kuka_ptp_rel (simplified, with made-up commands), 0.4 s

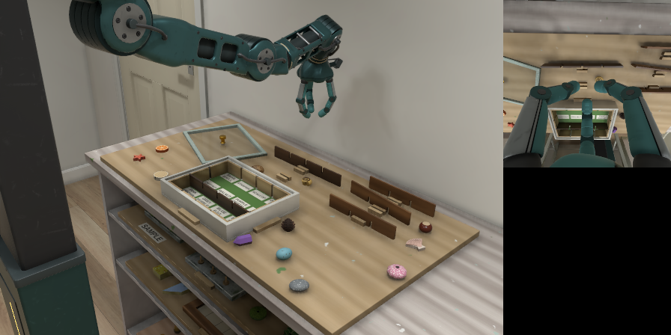R joints -7 63 38 33 -77 125, 692 135 210, 0 0 -100, -47 -88 0, 28, tips 0 -22 153, 19 11 153, -20 11 153. Torso joints 755. Base. Camera -258 -804 694, 55 71 -45, 79 -62 -1

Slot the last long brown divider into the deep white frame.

PTP_REL {A1 -0.01, A2 -0.06, A3 0.24, A4 -0.03, A5 -0.14, A6 0.10}
GRIP(28.0)
SET_torso({t1 -35.6})
